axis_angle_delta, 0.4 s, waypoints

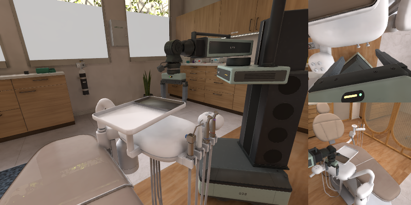R 457 385 804, 0 0 -100, 87 -48 0, 110. Camera 415 1087 1016, 19 -94 -29, -98 -19 -4

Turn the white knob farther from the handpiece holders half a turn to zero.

position: 0.0 0.0 -1.6
